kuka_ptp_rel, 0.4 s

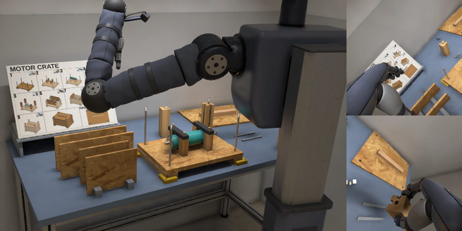R joints 55 16 -53 82 13 -98 40, 638 -148 227, -10 -33 -94, 99 -13 -6, 33, tips 16 21 124, 24 67 125, 6 71 125, -10 42 56, -22 42 51. L joints 12 66 27 119 71 -100 17, 428 446 422, 0 0 -100, -100 0 0, 96, tips 15 12 123, 21 -106 124, 4 -106 125, -13 -107 122, -28 -104 102. Torso joints 777. Base. Camera -944 597 737, 91 -24 -35, -24 -97 4

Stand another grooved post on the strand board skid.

R: PTP_REL {A1 -8.36, A2 4.62, A3 15.71, A4 19.48, A5 17.22, A6 -3.13, A7 2.53}
R: GRIP(17.9)
R: SET_index({index_x 0.1, index_y 1.5, index_z 0.2})
L: PTP_REL {A1 0.01, A2 0.01, A3 -0.07, A4 -0.10, A5 -0.02, A6 0.06, A7 -0.06}
